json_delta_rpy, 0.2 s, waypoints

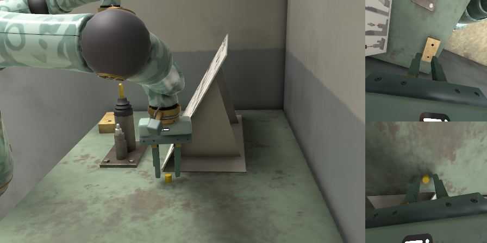R 412 -326 27, -2 0 -100, -84 55 1, 32. L 494 51 224, -1 0 -100, -83 55 1, 25. Base. Camera -6 -985 400, 55 78 -31, 81 -59 -5

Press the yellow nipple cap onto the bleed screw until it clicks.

{"right": {"position": {"x": 0.4, "y": -0.1, "z": -7.5}, "rotation": {"roll": 0.1, "pitch": -0.2, "yaw": 0.1}, "grip": 0.11}, "left": {"position": {"x": -0.2, "y": -0.1, "z": 0.1}, "rotation": {"roll": 0.2, "pitch": -0.2, "yaw": -0.8}}, "base": {"forward": 0.0, "left": 0.1, "turn_left": 0.0}}
